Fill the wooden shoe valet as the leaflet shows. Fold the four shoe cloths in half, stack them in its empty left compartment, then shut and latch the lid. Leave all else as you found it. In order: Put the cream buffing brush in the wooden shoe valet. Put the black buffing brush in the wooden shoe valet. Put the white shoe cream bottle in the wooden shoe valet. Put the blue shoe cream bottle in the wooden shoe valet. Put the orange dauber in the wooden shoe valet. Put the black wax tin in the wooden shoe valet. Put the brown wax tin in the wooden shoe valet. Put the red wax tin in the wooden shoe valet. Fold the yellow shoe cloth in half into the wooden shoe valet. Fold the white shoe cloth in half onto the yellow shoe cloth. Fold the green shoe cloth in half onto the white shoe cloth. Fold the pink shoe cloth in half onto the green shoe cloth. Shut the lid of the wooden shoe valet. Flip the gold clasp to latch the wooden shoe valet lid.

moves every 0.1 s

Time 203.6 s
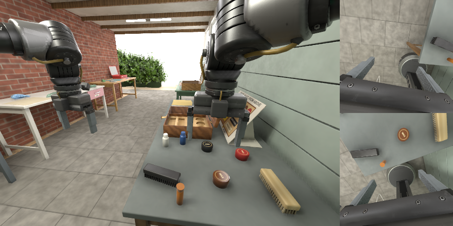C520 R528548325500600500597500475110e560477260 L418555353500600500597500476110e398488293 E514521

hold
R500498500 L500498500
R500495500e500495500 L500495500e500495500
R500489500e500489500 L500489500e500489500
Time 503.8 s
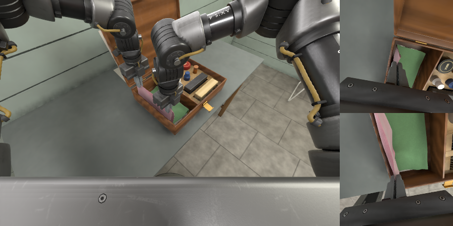C557 R498615328500600500571500571002e554521328 L464611361500600500571500571002e419515327 E500557

R501509500 L502510502
R503508502 L503508504
R504506504 L505507505
R505505505 L507506505
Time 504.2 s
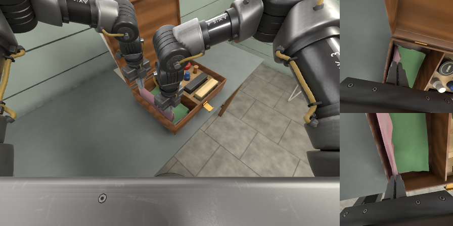C557 R499618329500600500571500571002e555524329 L465614363500600500571500571002e421518328 E500557

R505505505 L507506506
R505505505 L506505506
R505505505 L506506506
R505505505 L506506506
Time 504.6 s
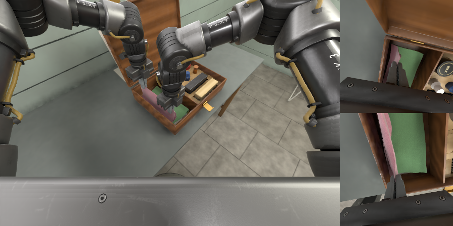C557 R501621331500600500571500571002e557525330 L468617365500600500571500571002e425520329 E500557

R505505505 L506506507
R506505505 L507507507
R506506505 L507508507
R506507506 L507509506
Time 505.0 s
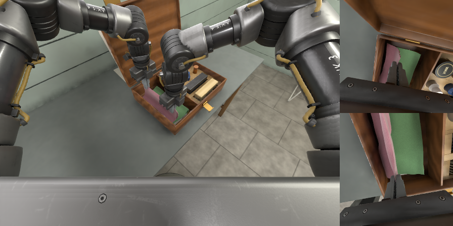C557 R503623333500600500570500571002e558527330 L471620368500600500571500571002e429523330 E500557

R505507506 L507509506
R506507506 L507509507
R506507505 L507509508
R506507505 L507510507
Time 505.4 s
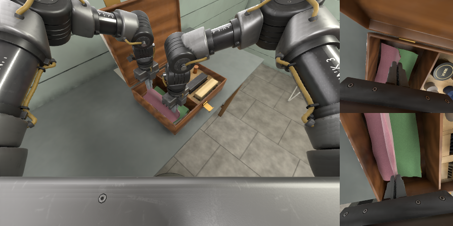C557 R505626336500600500571500571002e560529331 L474624371500600499571500571002e434527331 E500557

R506507506 L507510507
R506507506 L507509507
R506507506 L507508507
R505507506 L507508506
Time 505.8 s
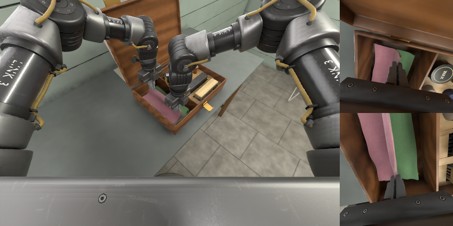C557 R508628338500600500571500571002e562531331 L476627374500600499571500571002e438531332 E500557

R506507506 L506508506
R506507506 L506509507
R506506506 L507508507
R505505505 L506506506
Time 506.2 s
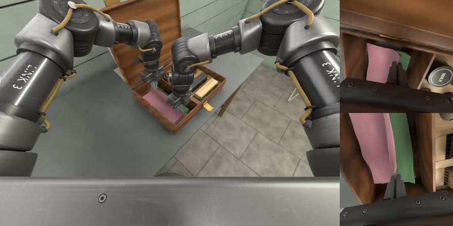C557 R510632341500600500571500571002e564533332 L479631377500600499571500571002e443534332 E500557

R504504504e500499500 L505505505
R504503504 L504505504
R504503504 L504504504
R504503504 L505504504
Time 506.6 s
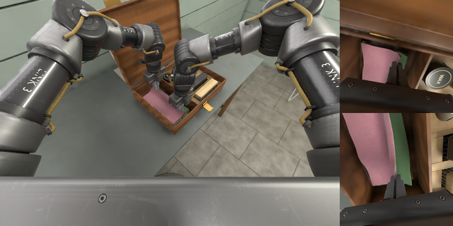C557 R512634343500600500570500571002e565534332 L481634379500600500571500571002e447537332 E500557

R504503504 L505504504
L503503503
hold
hold
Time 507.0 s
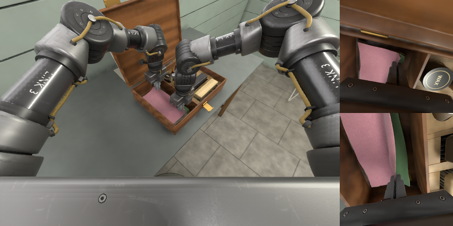C557 R513634344500600500571500571002e565534332 L482635380500600500571500571002e449539332 E500557

hold
hold
R501500500500500500514 L500500500500500500515
L500500500500500500514
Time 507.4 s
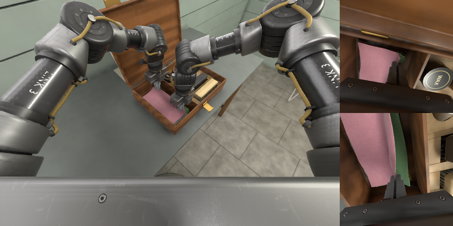C557 R513634344500600500571500571002e565534332 L482635380500600500571500571002e449539332 E500557

R500500500
hold
hold
R500500500500500500497
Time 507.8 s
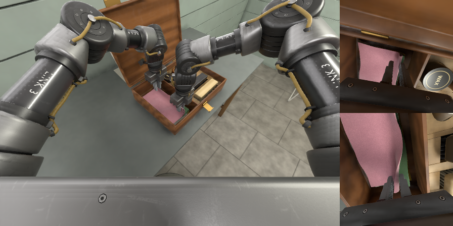C557 R513634344500600500571500571016e565534332 L482635380500600500571500571016e449539332 E500557

R500500500500500500509
R500500500500500500515
hold
R500500499500500500496
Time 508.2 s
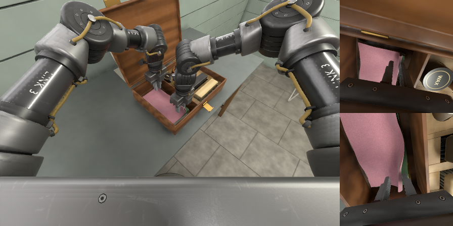C557 R513635344500600500571500571031e565534332 L482635380500600500571500571016e449539332 E500557

hold
hold
hold
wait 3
R501495502 L501497501
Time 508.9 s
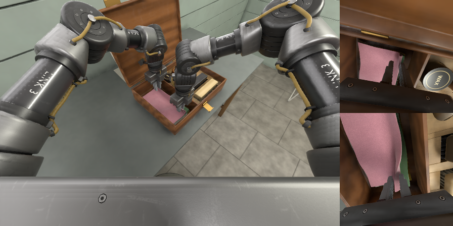C557 R513634344500600500571500571016e565535332 L482635380500600500571500571016e449539332 E500557

R503491503 L502495502501500500500
R504489504 L503494503
R503490504500500499500 L503494503
R503492505 L502493502
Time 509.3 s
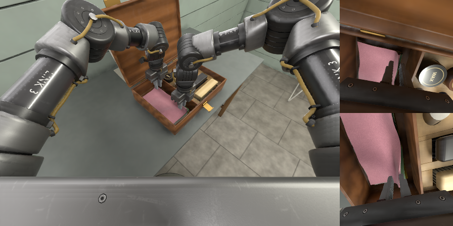C557 R514630345500600500571500571016e566532332 L483632381500600500571500571016e450538332 E500557

R504494505 L501492501
R506495505 L501492501
R506494505 L501492501
R504493504 L501491500
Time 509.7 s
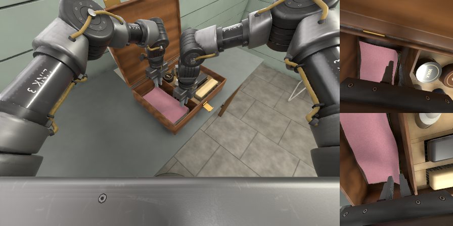C557 R516628347501600500570500571016e568530331 L484629381500600501571500571016e451536331 E500557

R502491502 L500489499
R500490501 L499489499
R500490500 L499490500
R500494500 L500493500
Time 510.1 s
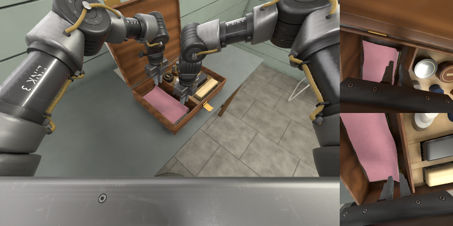C557 R517624348501600500571500571016e569528331 L484625381500600501571500571016e450533331 E500557

hold
hold
R500500500
hold
E500492
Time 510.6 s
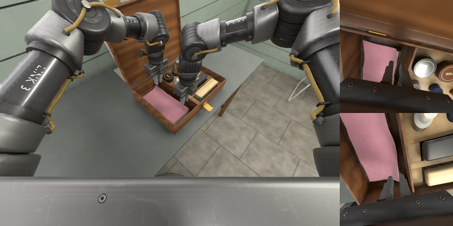C557 R517624348501600500571500571016e569527330 L484624381500600500571500571016e450532331 E500557

E500469
E500440
E500421
E500425
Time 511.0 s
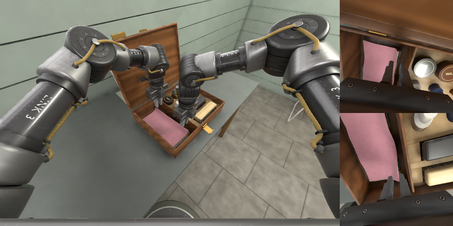C545 R517628345501600500571500571016e569531328 L484628378500600500571500571016e450536328 E500546

E500448
hold
hold
hold
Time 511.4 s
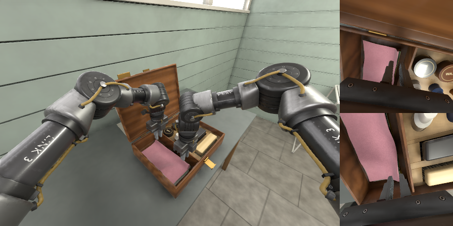C535 R517631343501600500570500571016e569534326 L484632376500600500571500571016e450540326 E500536

hold
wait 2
R500499500
R500497500 L500497500
R500492500e500490499 L500492500e500492500
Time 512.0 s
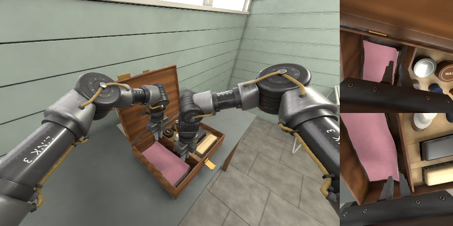C535 R517631343501600500570500571016e569534326 L484631376500600500571500571016e450540326 E500535

R500486499e500484500 L500486500e500486500
R500480499e500479500 L500480499e500480500
R500476499e501478500 L500477499e500478500
R500472500e501474499 L500472500e500474499
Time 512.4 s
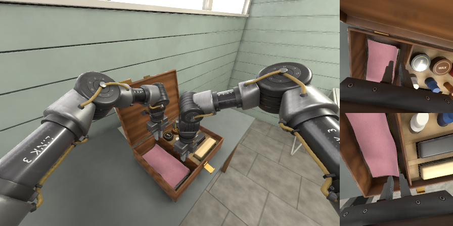C535 R517630343501600500570500571016e569534326 L484631376500600500571500571016e450539326 E500535

R500474500e501475499 L500474500e500476499
R500479500e501479500 L500478500e500479500
R500479500e501479500 L500479500e500479500
R500479500e500479500 L500479500e500479500
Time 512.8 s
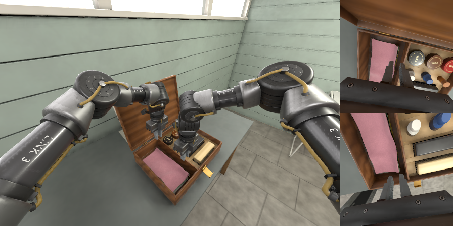C535 R517629343500600500570500571016e569534325 L484630376500600501571500571016e450539326 E500535

R500480500e500480500 L500480500e500480500
R500481499e500481500 L500480500e500480500
R500481500e500481500 L500481500e500481500
R500481500e500481500 L500481499e500481500
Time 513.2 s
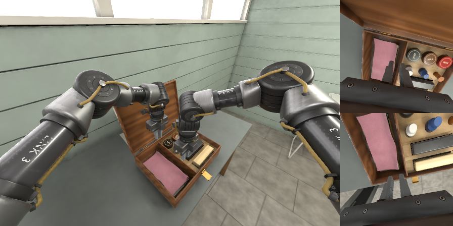C535 R517629343501600500570500571016e569534325 L484630376500600500571500571016e450539326 E500535

R500481500e500481500 L500481500e500481500
R500481500e500481500 L500481500e500481500
R500480500e500480500 L500480500e500480500
R500479500e500479500 L500479499e500479500
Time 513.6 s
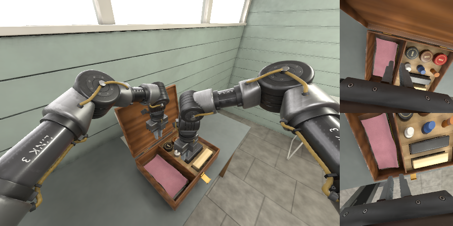C535 R517629343501600500570500571016e569534325 L484630376500600500571500571016e450539326 E500535

R500480499e500480500 L500479500e500480500
R500481499e500481500 L500480500e500481500
R500482500e500482500 L500482500e500482500
R500482500e500482500 L500482500e500482500
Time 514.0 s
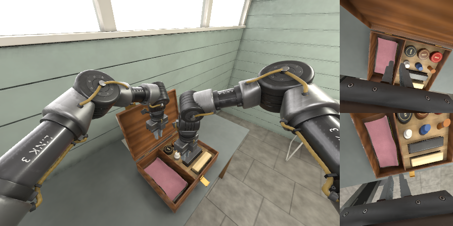C535 R517629343501600500570500571016e569532325 L484630376500600501571500571016e450538326 E500535

R500482500e500482500 L500482500e500482500
R499482500e500482500 L500483499e500482500
R499485500e500484501 L500485499e500484501
R500490500e500488501 L499490500e500488501
